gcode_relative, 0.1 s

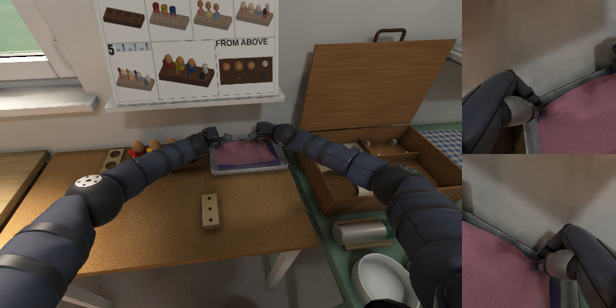R 729 -256 38, 27 13 -95, 96 -6 27, 0, tips 15 46 125, 16 58 127, 7 45 63, -10 43 56, -22 41 51. L 740 -94 37, 23 -35 -91, -95 11 -28, 0, tips 12 -45 125, 16 -55 126, 6 -45 63, -10 -43 56, -22 -42 51. Base. Head -12 46. Camera 129 -17 617, 68 -14 -72, -21 -98 0

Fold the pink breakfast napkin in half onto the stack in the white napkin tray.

T1 G91 G1 X0.5 Y0.7 Z-0.6
T2 G91 G1 X0.3 Y-0.1 Z-0.9 A0.0 B0.0 C0.0 S0.6
